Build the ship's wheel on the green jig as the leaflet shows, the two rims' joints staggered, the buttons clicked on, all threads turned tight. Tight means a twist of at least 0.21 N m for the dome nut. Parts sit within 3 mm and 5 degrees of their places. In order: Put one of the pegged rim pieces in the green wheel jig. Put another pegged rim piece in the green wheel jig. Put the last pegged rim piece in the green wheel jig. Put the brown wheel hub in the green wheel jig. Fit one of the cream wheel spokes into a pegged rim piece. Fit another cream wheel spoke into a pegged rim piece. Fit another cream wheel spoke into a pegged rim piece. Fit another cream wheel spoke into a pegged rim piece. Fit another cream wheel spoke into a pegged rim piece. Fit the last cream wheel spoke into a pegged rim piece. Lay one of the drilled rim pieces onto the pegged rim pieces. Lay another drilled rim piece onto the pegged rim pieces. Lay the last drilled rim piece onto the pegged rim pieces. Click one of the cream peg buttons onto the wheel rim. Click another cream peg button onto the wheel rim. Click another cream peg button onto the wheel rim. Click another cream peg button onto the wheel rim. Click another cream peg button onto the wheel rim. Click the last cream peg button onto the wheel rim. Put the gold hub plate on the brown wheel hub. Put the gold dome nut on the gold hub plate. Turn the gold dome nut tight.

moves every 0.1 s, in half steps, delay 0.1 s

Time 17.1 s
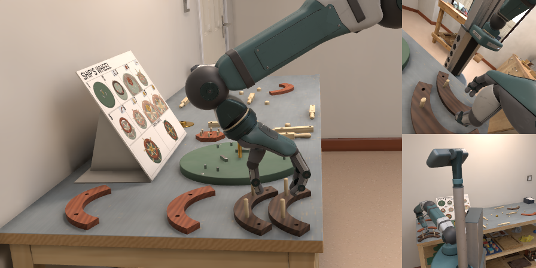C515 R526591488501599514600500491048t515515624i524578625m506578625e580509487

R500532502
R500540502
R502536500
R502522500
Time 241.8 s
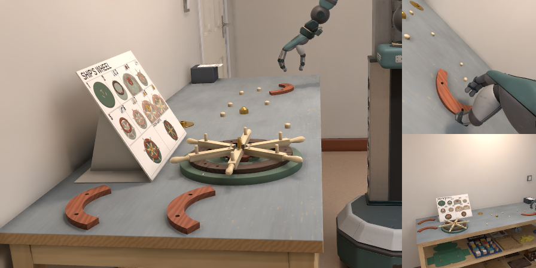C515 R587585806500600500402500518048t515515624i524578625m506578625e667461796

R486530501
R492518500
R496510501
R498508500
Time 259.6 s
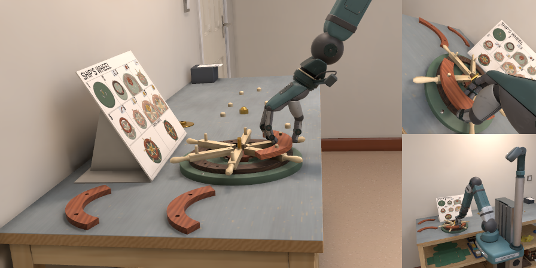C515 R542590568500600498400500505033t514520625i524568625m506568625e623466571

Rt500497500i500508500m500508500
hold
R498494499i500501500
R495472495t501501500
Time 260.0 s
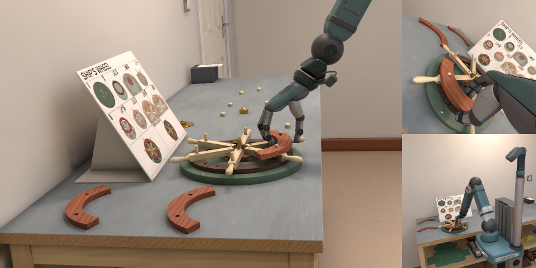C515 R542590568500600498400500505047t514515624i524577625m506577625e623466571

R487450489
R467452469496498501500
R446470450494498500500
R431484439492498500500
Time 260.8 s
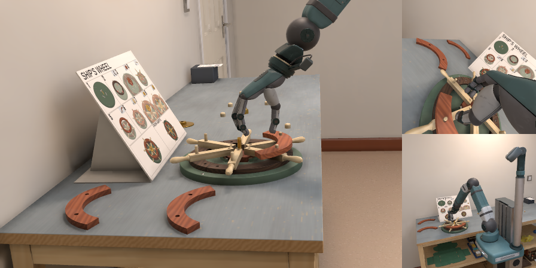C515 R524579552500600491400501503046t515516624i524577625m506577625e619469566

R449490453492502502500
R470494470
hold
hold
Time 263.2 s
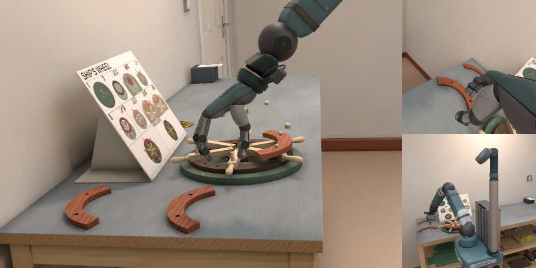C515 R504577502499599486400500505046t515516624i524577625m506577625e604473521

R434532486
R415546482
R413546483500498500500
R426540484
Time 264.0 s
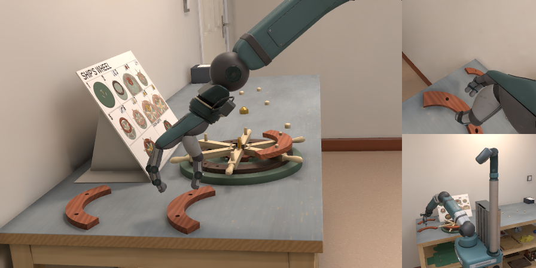C515 R479589497500599486400501504048t515516624i524579625m506578625e585495518

R491504498
hold
R500500500
hold
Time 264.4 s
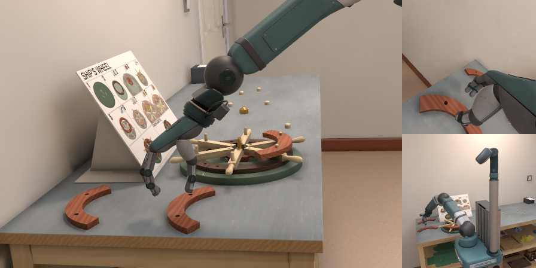C515 R477590497500599486400500504048t515516624i524579625m506578625e583497518

hold
R500522502
R501542504
R501546504
R500534502
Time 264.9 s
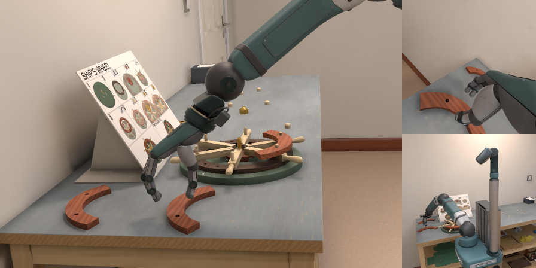C515 R477595497500599486400500504048t515516624i524579625m506578625e582499518

R502520500
R500514500
R500508500
R500504502
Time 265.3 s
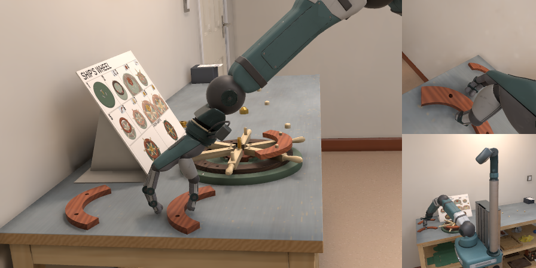C515 R477600497500599486400500504048t515516624i524579625m506578625e581502517

hold
R500500500
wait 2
Rt500505500i500495500m500496500
hold
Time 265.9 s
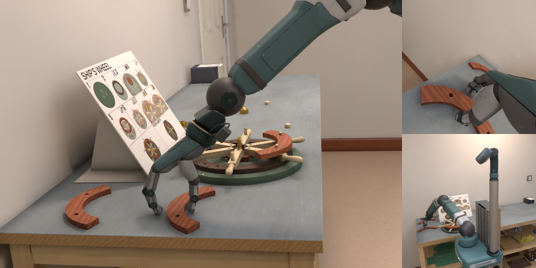C515 R477601497499599486400500504047t515516624i524578625m506578625e581502518

Rt500505500i500495500m500496500
Rt500505500i500495500m500496500
Rt500504500i500495500m500496500
Rt500504500i500495500m500496500
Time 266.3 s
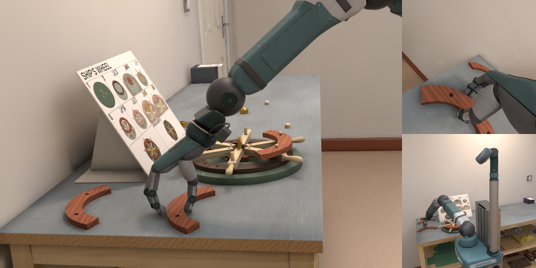C515 R477601497499599486400500504036t515522625i524572625m506573625e581502518

Rt500505500i500495500m500496501
Rt500499500i499500500m501496501
Rt500499500i500501500m501496500
Rt500503499i500498499m500499499
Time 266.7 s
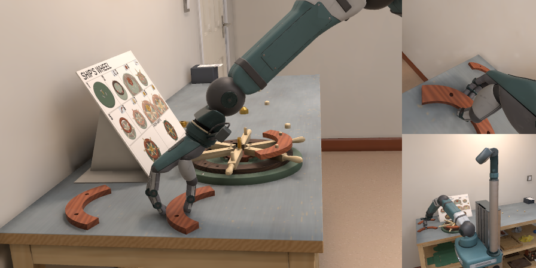C515 R477601497499599486400500504032t515522625i524570626m506569626e581502518

Rt501513498i500494499m500497499
Rt502521495i499490498m499493497
R500496502t502525493i498488497m499490496
R501466510500502500500
R500434523500504500500i498487497
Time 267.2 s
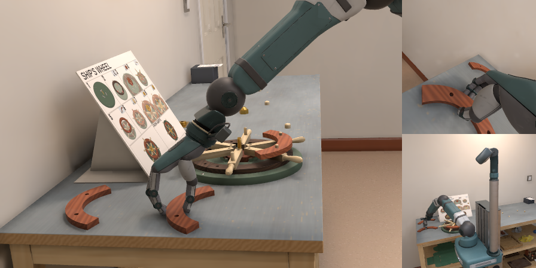C515 R477601497499599486400500504029t515525624i524569625m506568625e581502518

R497424552500508500500
R495432580500514500500
R493438595500516500500
R493438597500516500500
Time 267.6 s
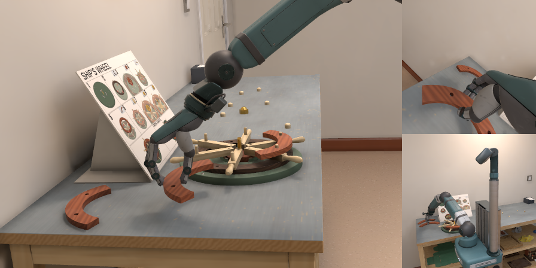C515 R477587508498599486401500510028t515525624i524568626m506568625e585494522

R495440596500516500500
R496440598500516500500
R494440598500516500500
R493442597500516498500
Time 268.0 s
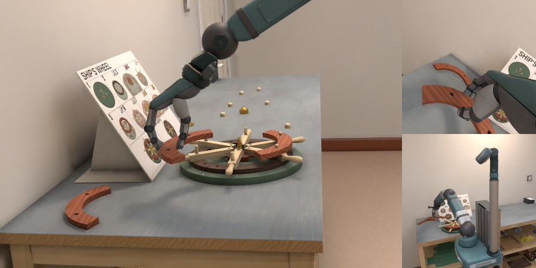C515 R475574528497599486402500522028t515525624i524568626m506568625e588489530

R495446588500514498500
R496454575500512500500
R499472546
R501490518
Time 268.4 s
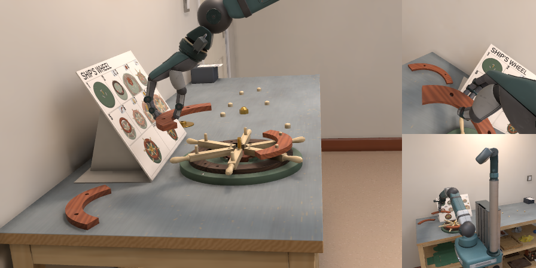C515 R474563545496599486405500532028t515525624i524568626m506568625e590488537

hold
hold
hold
B505500500
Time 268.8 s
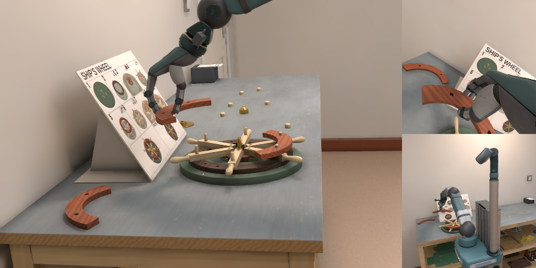C515 R474561548495599486405500533028t515525624i524568626m506568625e590487537

B515500501
B526500501
B536500502
B545500502
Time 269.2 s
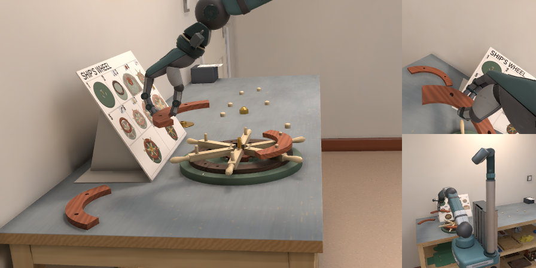C515 R473562540495599486405500532028t515525624i524568626m506568625e589487532

B553500503
B559500503
B564500504
B568500504
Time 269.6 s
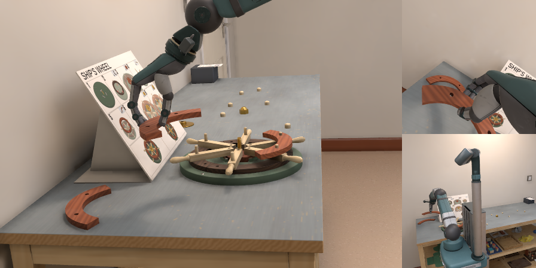C515 R467562516496599486405500532028t515525624i524568626m506568625e584487510

B570500504
B569500504
B567500504
B563500504
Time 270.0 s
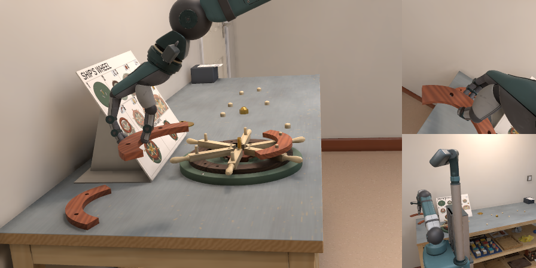C515 R461562485496599486405500531028t515525624i524568626m506568625e578487481

B558500504
B551500503
B543500503
B534500502
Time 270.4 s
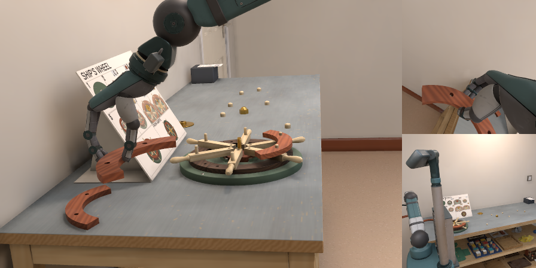C515 R456562461496599486405500530028t515525624i524568626m506568625e573487456

B523500501
B513500500
B504500497
B500500487
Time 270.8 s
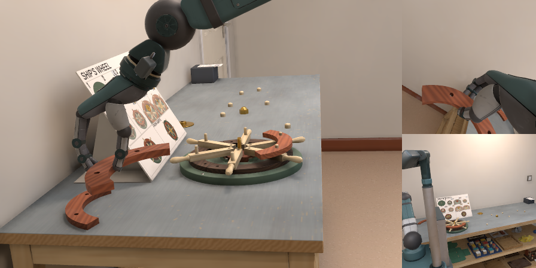C515 R455562451496599486404500529028t515525624i524568626m506568625e571487445

B499500471
R500500502 B500500456
B500500444
R500500502 B500500435
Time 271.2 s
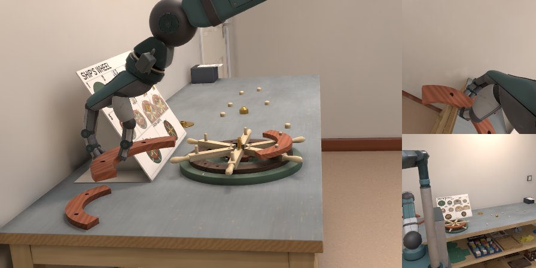C515 R456562469495599486408500538028t515525624i524568626m506568625e570487450

B500500429
B500500425
R500498500 B500500424
B500500427
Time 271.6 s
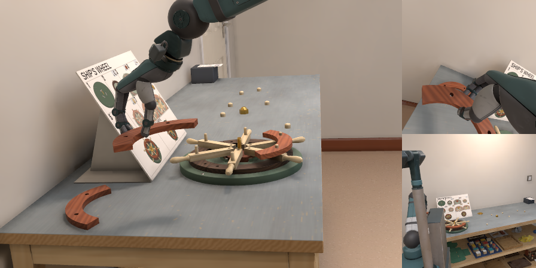C515 R463562508492599488418500557028t515525624i524568626m506568625e571488465

B500500434
B500500442
R500500500500500500500 B500500453
B500500466
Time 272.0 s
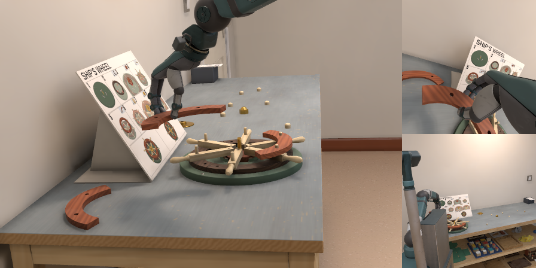C515 R476562540490599490430500571028t515525624i524568626m506568625e575488478

R500500498t501522493i499487496m500491497 B500500481
hold
R499498496
hold
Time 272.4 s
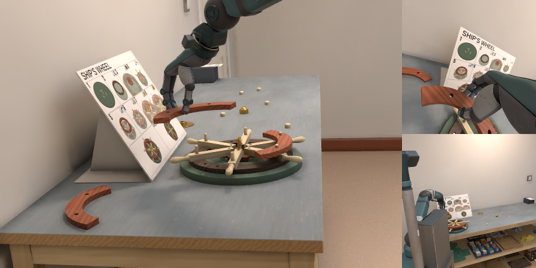C515 R481562548489599490433500575028t514525624i524568625m506568625e577488483

hold
R502500501t504523493
hold
hold
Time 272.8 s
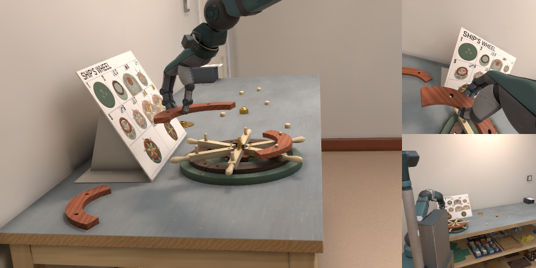C515 R481562547489599490433500574028t514525624i524568625m506568625e577487482

hold
R516512531500506500500
R530526562498512500500
R540536583498516500500
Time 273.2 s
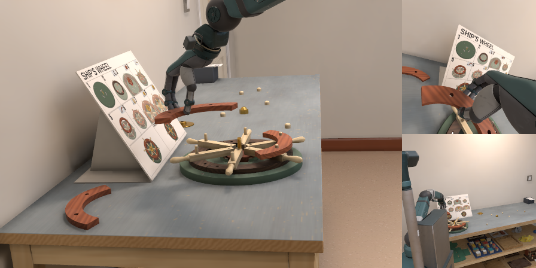C515 R484564554489599490436501577028t515525624i524568625m506568625e577490485

R542536586499518502500
R545536588499518502500
R545536590498516500500
R545538590498516500500
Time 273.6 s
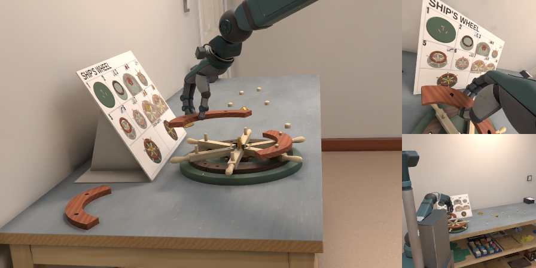C515 R491571569487599490445501584028t515525624i524568625m506568625e578495492

R545536588500516502500
R540532578500514502500
R533526566500512502500
R524518546500508500500
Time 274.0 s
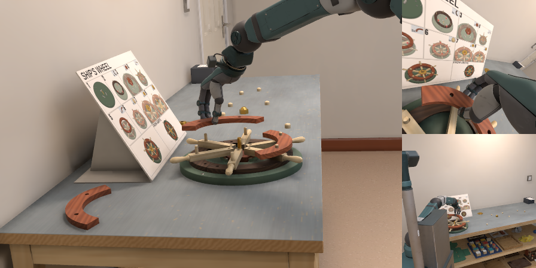C515 R500578587485598491455502589028t515525624i524568625m506568625e579506501

R516510529500506500500
R511506518
R507504511
R503502505
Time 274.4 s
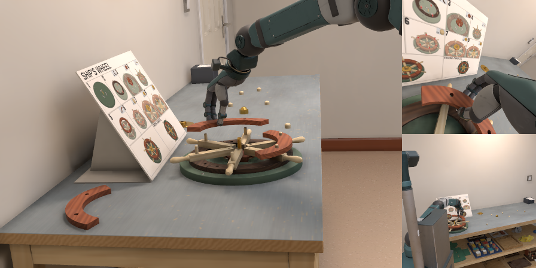C515 R502581592484598491458502591028t515525624i524568625m506568625e580512505

hold
Rt504523493i498487496
hold
hold
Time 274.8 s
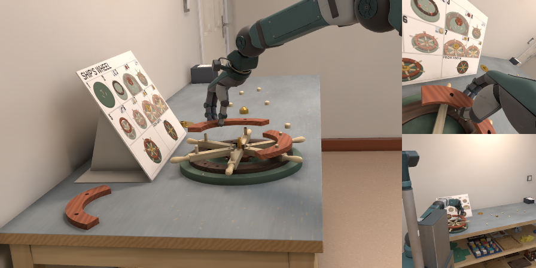C515 R503581593484598491458502591028t515525624i524568625m506568625e580512505

hold
hold
R500504498502498500500
R498510499504494499500
R498516499
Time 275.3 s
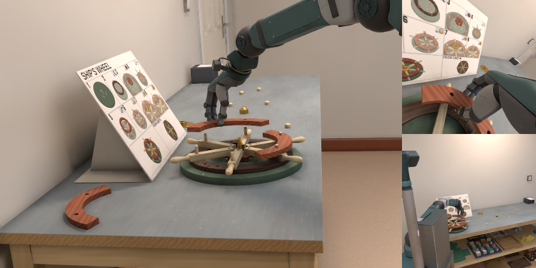C515 R503581593484598491458501591028t516525624i524568625m506568625e580512505

R500520498
R500518500
R500512500
R500508500
